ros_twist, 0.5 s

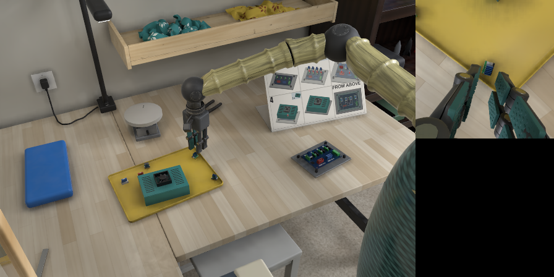R 859 -45 57, 0 0 -100, 100 10 0, 24. Camera 22 687 958, 57 -54 -62, -70 -71 -4

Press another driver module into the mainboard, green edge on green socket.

twist: {linear: {x: 0.001, y: -0.001, z: -0.040}, angular: {x: 0.00, y: 0.00, z: 0.02}}
gripper: {position: 0.024}
